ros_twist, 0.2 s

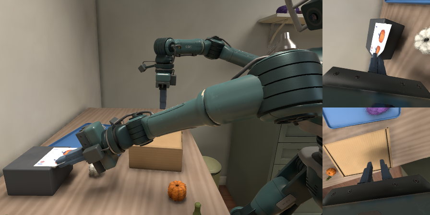R 536 -68 159, 0 0 -100, 1 -100 0, 23. L 751 237 82, 91 11 -41, -41 -5 -91, 0. Base. Camera 476 635 337, 9 -96 -26, -99 -10 2

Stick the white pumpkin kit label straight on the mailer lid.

right_twist: {linear: {x: 0.000, y: 0.000, z: 0.000}, angular: {x: 0.00, y: 0.00, z: 0.00}}
right_gripper: {position: 0.023}
left_twist: {linear: {x: 0.001, y: -0.005, z: 0.004}, angular: {x: 0.32, y: 0.05, z: -0.01}}
left_gripper: {position: 0.000}
cmd_vel: {linear: {x: 0.000, y: 0.000}, angular: {z: 0.00}}
